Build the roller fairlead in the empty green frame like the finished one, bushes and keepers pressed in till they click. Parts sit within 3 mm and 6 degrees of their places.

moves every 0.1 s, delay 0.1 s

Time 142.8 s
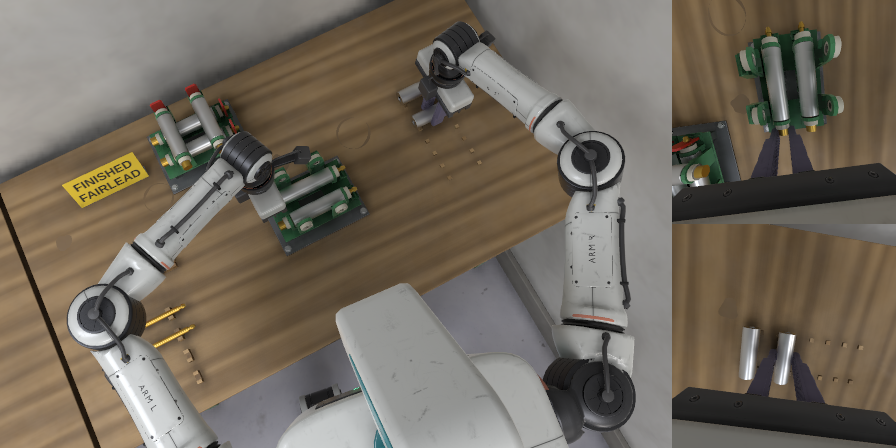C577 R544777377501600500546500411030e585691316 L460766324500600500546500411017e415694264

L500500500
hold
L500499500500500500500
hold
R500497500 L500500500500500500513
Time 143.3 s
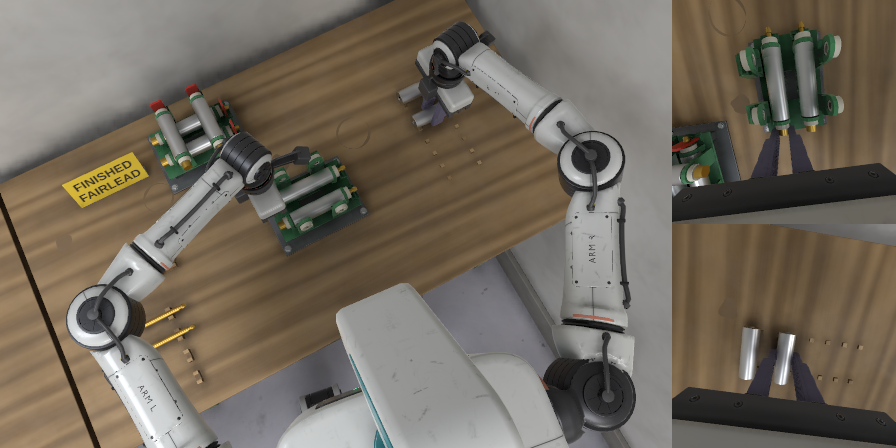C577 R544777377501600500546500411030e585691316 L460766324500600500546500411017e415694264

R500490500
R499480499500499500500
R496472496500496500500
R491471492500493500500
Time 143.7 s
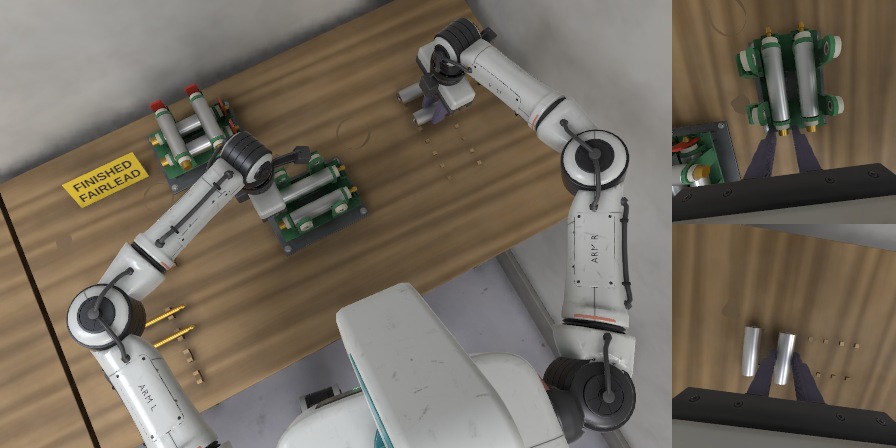C577 R544772377501600500547500412030e586687316 L460766325500600500546500411030e415694264

R485479487500488500500 L500500500
R480487484501484500500 L500497500500500500503
R478489482501482500500 L500491500
R478489482500481500500 L496483497
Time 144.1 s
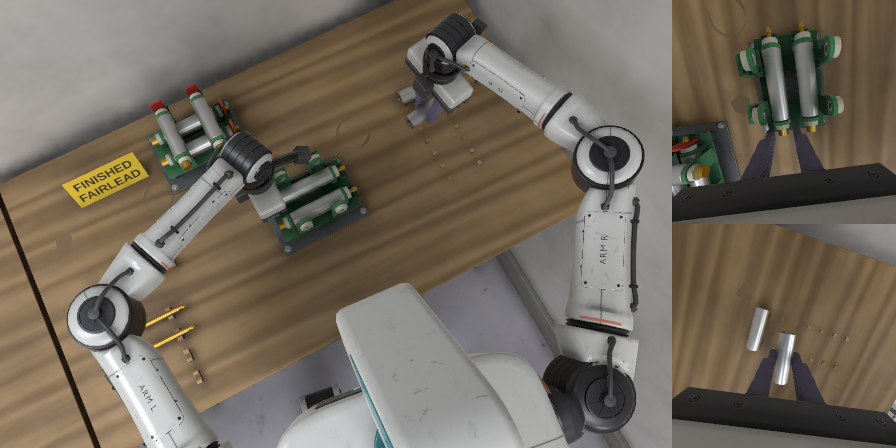C577 R537764371501600502564501423030e587683315 L460766325500600500546500411033e415694264

R478489481500481500500 L487478490500500501500
R477489481501482500500 L477481482499500502500
R477489481501482499500 L468492473498500504500
R477490482500481499500 L462501467497500505500
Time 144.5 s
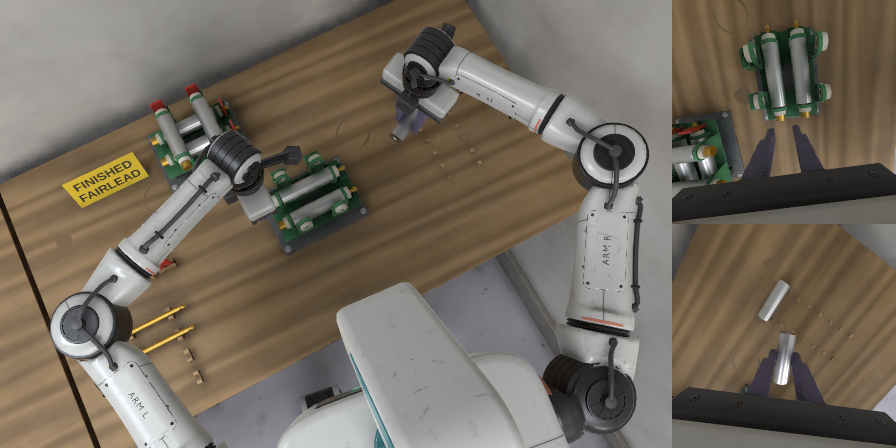C577 R527759363500600503583502444030e585680315 L453758319498600500546501411033e407690258

R477490482500481500500 L459504464497500505500e473496470
R477489482501482500500e492491499 L459504464497500505500
R477489481501482500500e490491499 L459504464496500505500
R477489481501482500500e490492499 L459505464496500505500
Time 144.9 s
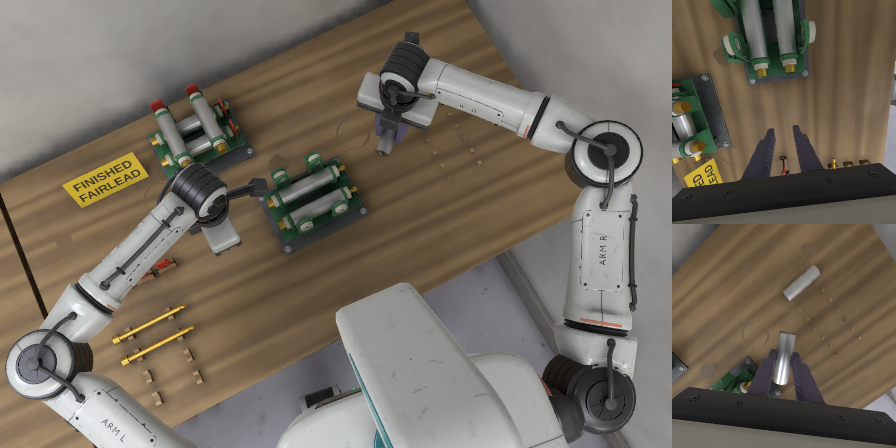C577 R517754355500600505595501469030e581676315 L435759304490599496546501411033e396689244

R478490481501481500500 L459505464497500505500
R478489481501481500500 L459504464497500505500
R477489482500482500500 L459504464496501505500
R477489482500482500500 L460504464496500505500
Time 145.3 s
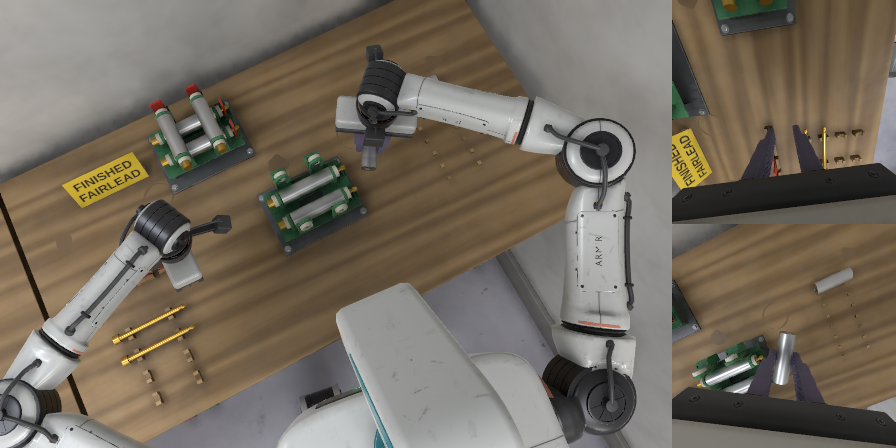C577 R507750347498600506600502497030e576674315 L417761288483598492546500411033e388690228

R478490482501482499500 L459504464497500506500
R477490481501481500500 L459504464497500506500
R477489481501481500500 L459504465497500505500
R479491483501483500500 L461504466497500505500
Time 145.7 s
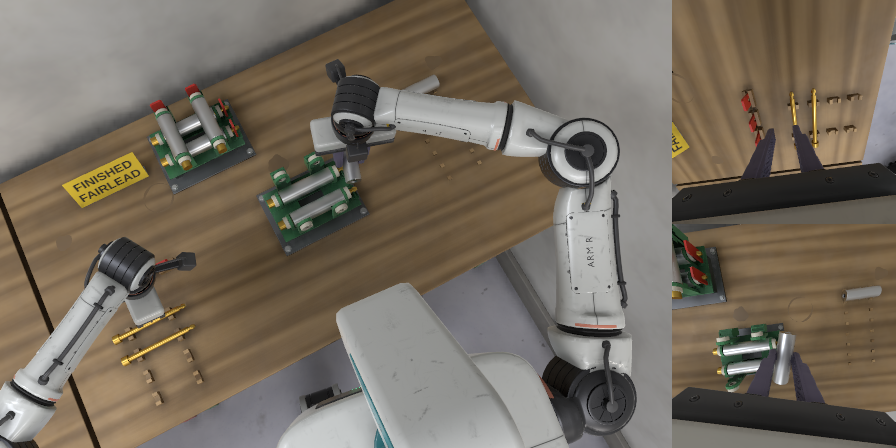C577 R497746339497600506597501526030e570672314 L399763273476596488545500411033e384692211

R482496485501486500500 L465506469497500505500
R487503489500489500500 L472510475498500504500
R493510494500494500500 L484514486
R497512498500498500500 L494513495
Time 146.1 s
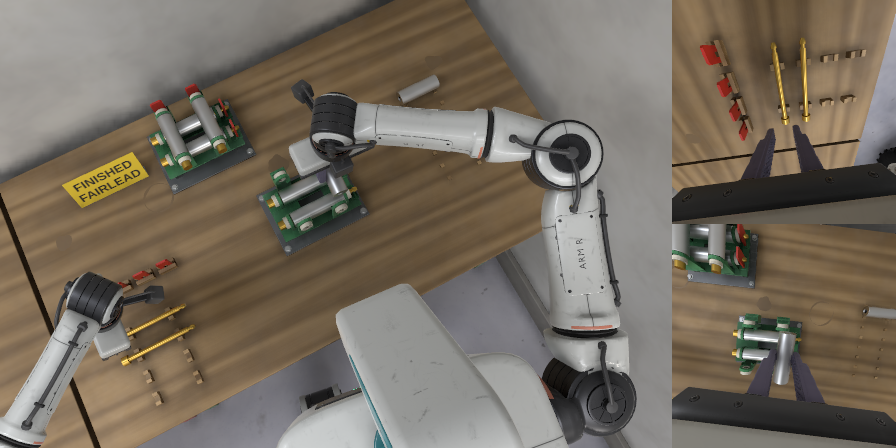C577 R490745333496600507590500544030e566673314 L385767260470594485545500411033e383693199

L499507500
R500501500
hold
hold
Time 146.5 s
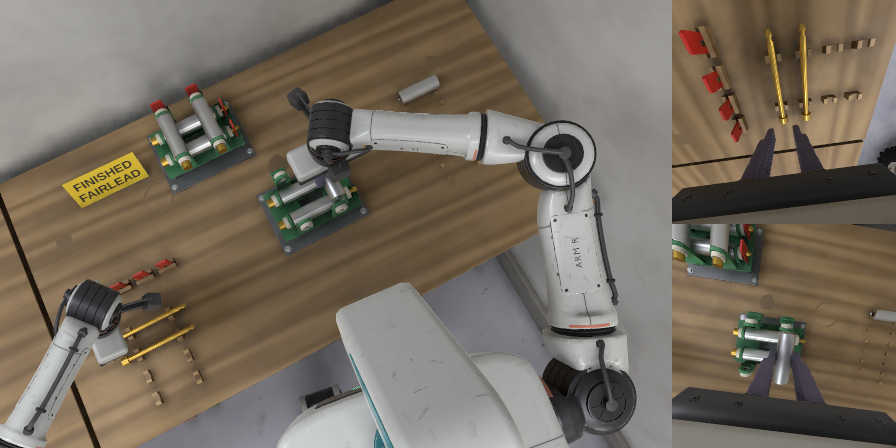C577 R490748333496600507589500545030e566674314 L384769260470594485545500411033e383694199

hold
R499504500501499500500 L501504500
R499507500 L501508499
R500506498 L501512499
R502503497 L500513499e499499504
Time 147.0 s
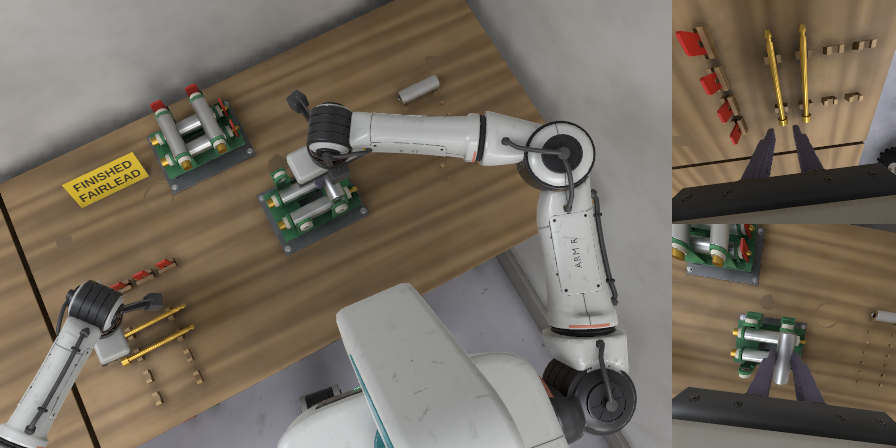C577 R489750333496600508589500546030e565675314 L385771260470594485545500411033e383694200

R502503497498500499500e498500500 L500511499499500501500
R500506499496500498500e494501499 L500508500500500501467
R499509500495500497500
R499510500496500498500 L500502499
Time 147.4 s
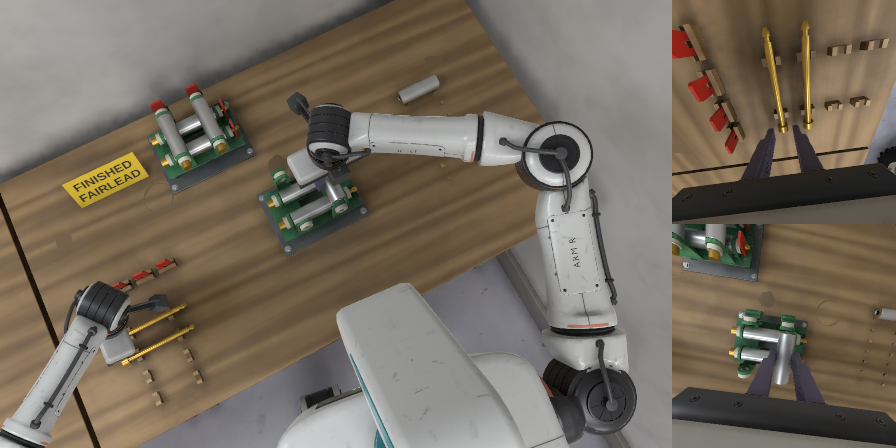C577 R490752332498600504589500546030e563676314 L385776260469594484545500411033e383694201

R500509501498500499500
R500509501
R500507501
R500505500
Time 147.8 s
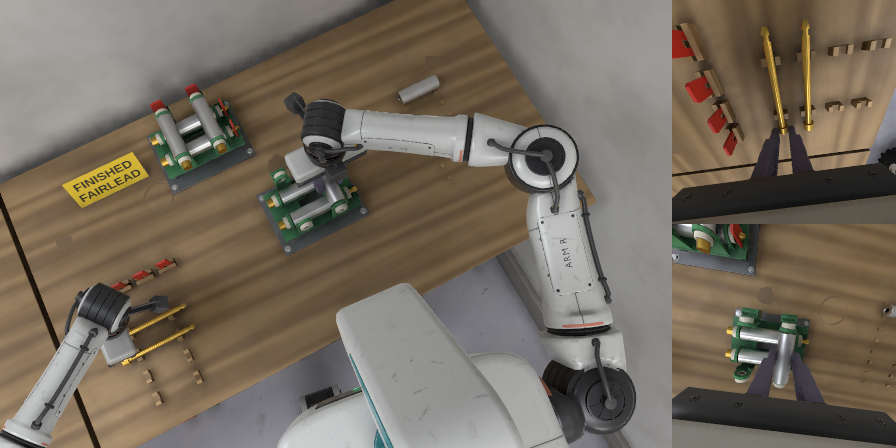C577 R489757332500600500589500546030e562679314 L385776260469594485545500411017e383694201

R500503500
hold
hold
R500500500500500500510 L500492500
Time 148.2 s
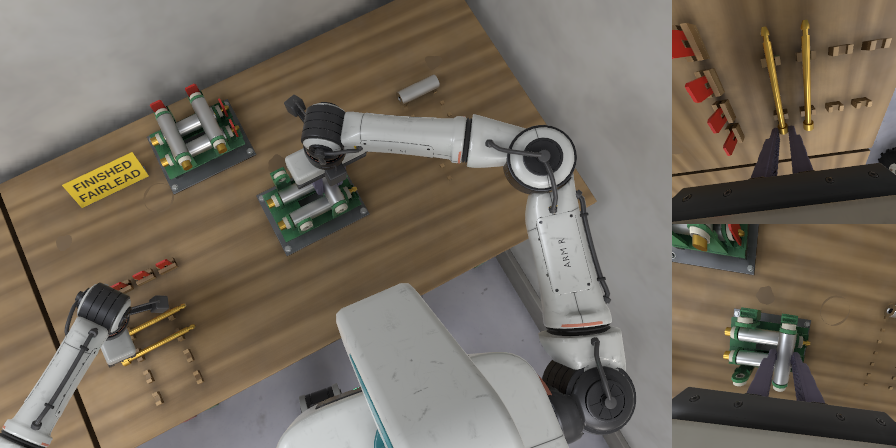C577 R489758332500600501589500546030e562679314 L385776260469594485545500411017e383694201

L502484501500499500500
L509476502500497499500
L519471502500493500500
L534476504500488500500
